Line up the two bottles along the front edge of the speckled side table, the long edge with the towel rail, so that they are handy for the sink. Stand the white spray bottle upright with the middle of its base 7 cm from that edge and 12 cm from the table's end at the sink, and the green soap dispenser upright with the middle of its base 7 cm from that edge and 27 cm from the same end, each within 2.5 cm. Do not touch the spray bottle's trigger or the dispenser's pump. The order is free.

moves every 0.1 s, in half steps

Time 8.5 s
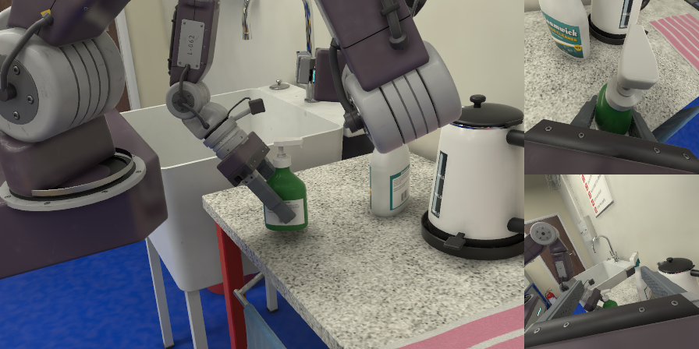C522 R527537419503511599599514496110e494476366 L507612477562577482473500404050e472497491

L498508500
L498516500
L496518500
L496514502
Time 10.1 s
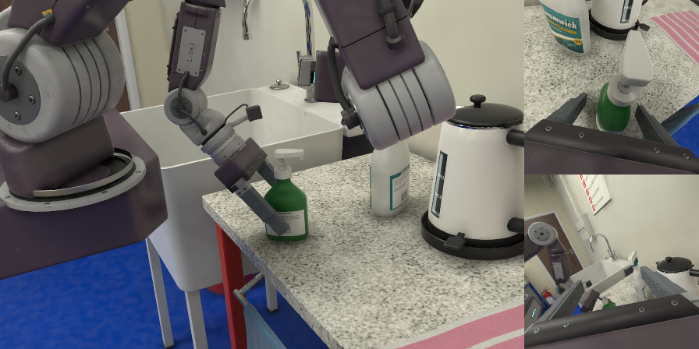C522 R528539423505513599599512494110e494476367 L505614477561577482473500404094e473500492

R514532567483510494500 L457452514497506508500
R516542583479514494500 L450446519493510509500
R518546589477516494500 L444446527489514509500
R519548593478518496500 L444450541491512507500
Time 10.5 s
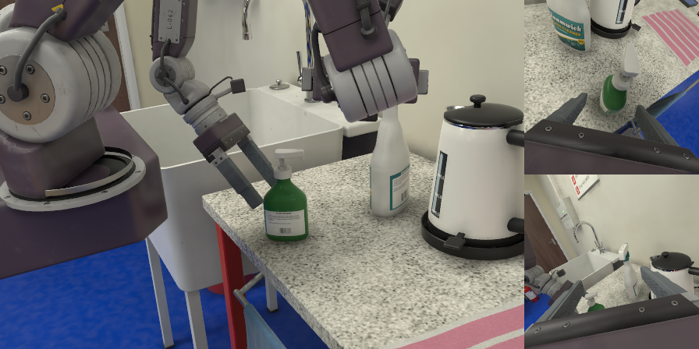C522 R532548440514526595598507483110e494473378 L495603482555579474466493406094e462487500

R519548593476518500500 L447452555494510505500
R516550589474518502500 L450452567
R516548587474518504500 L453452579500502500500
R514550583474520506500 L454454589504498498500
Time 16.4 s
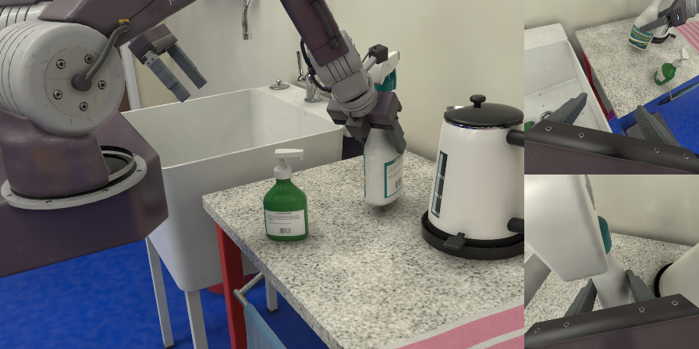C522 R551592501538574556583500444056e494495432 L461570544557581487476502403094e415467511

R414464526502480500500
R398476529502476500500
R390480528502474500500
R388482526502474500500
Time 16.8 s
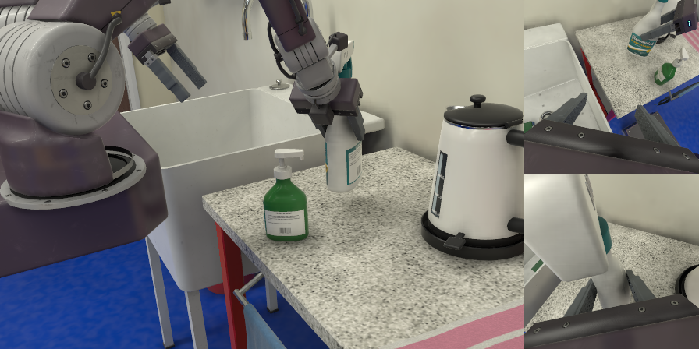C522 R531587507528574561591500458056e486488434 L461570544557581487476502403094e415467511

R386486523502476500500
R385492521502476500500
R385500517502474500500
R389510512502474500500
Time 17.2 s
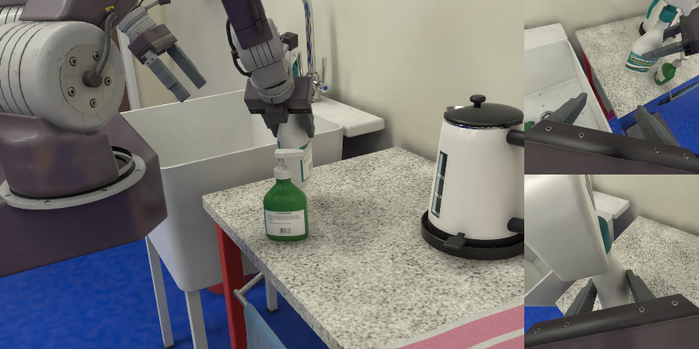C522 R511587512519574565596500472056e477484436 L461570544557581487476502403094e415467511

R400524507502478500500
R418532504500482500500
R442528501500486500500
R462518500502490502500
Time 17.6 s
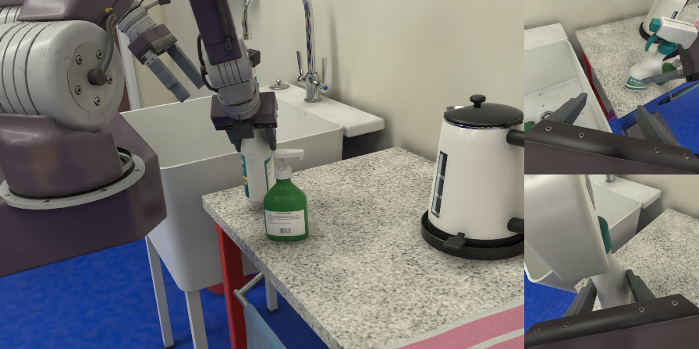C522 R491593514509574567599499488055e473487441 L461570544557581487476502403094e415467511

R480506498
R491500495500498500500
R498494496
hold
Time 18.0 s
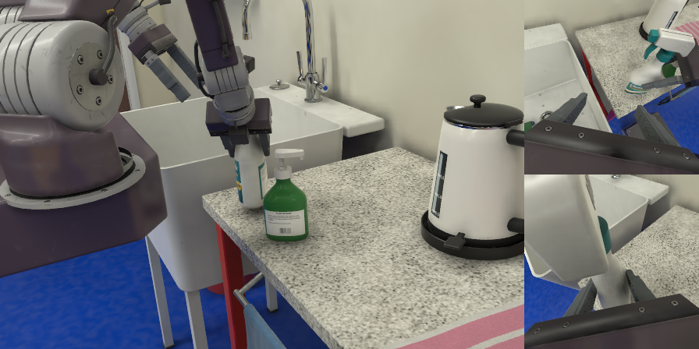C522 R488595514507574567600500490055e472488442 L461570544557581487476502403094e415467511

hold
R500502496
R500512496
R500514496502500500500
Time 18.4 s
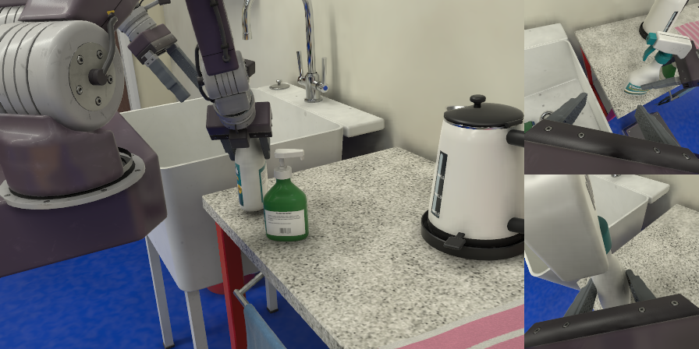C522 R488598514507573568600500490055e473489443 L461570544557581487476502403094e415467511

R500510496
R500506496
R498506498500500500540
R498500498500500500540
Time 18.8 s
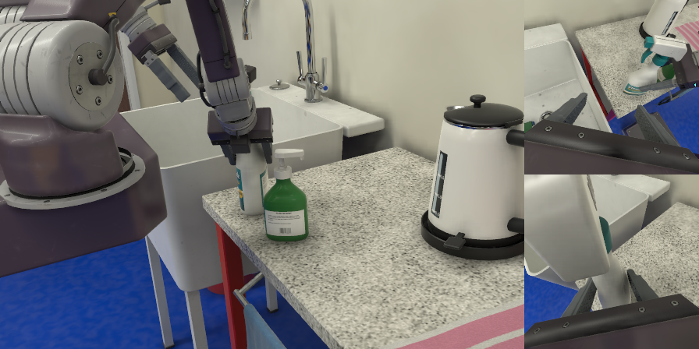C522 R488599514507573568600500490076e473491444 L461570544557581488476502403094e415467511

R498500496500500500540
R500500496500500500511
hold
hold
hold
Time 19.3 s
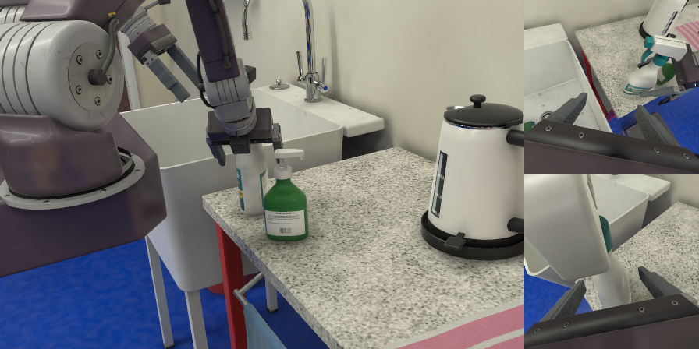C522 R488600514507573568600500490103e473491444 L461570544557581487476502403094e415467511

R497490490500498498500
R497478484500494496500
R495458472500494496500
R494440460498496498500
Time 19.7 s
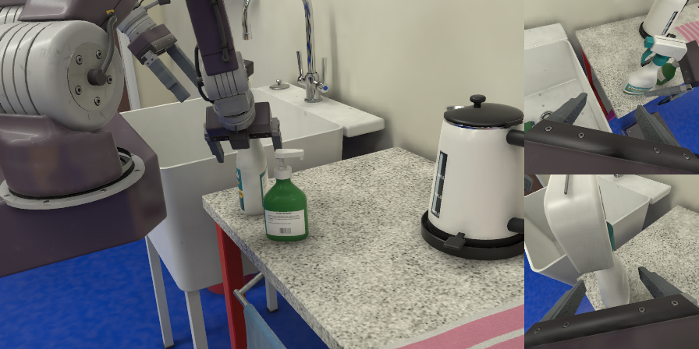C522 R488595511506573568600498493103e473487441 L461570544557581487476502403094e415467511

R497426444496500502500
R500418432494504505500
R505418425494506505500
R511420421496508502500
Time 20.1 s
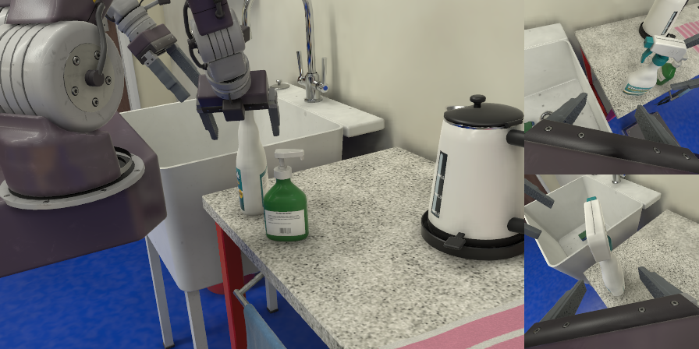C522 R488581500506575566600499492103e470471427 L461570544558581487476502403094e415467511

R514424416496510500500
R518428416496512498500
R519438420498514498500
R517448428498512498500
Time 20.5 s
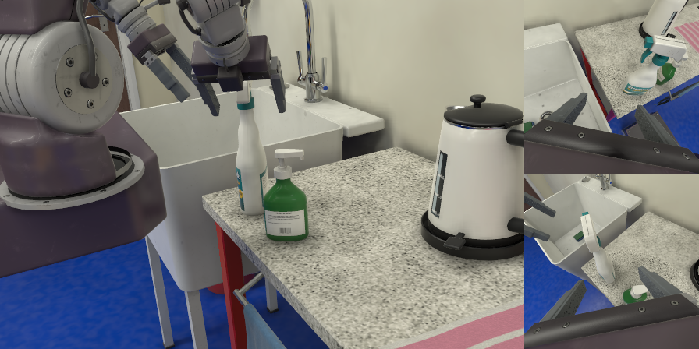C522 R491564481512576564599499483103e462460408 L461570544558581487476502403094e415467512

R513464447498510498500
R509478465500508498500
R504490482
R503496492
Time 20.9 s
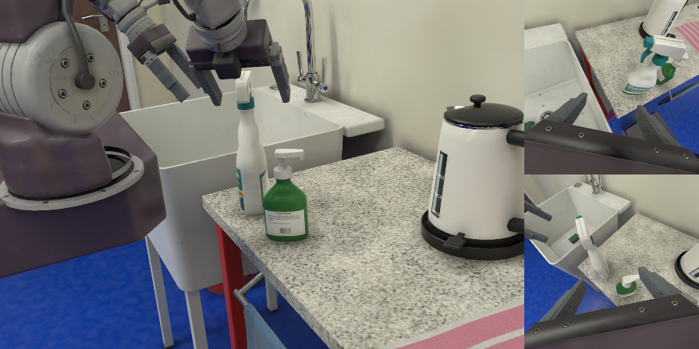C522 R493558473516576563597497478103e457457399 L460570544558581487476502403094e415467512

hold
hold
hold
hold
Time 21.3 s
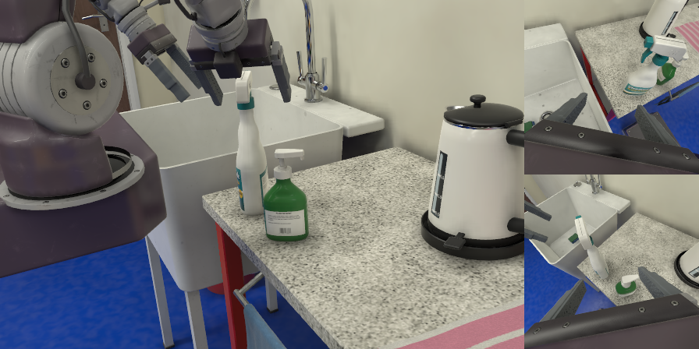C522 R493558473516576563597497478103e457457399 L460570544558581487476502403094e415467511

hold
hold
hold
hold
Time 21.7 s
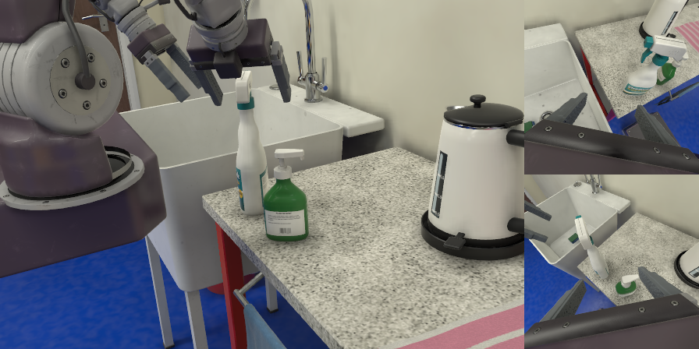C522 R493558473516576563597497478103e457457399 L460570544558581487476502403094e415467511

hold
hold
hold
hold
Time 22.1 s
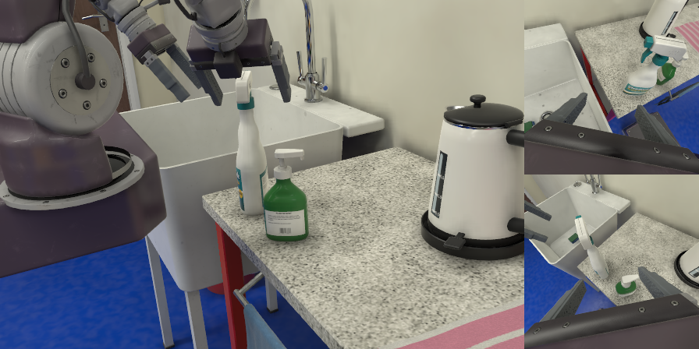C522 R493558473516576563597497478103e457457399 L460570544558581487476502403094e415467511

done
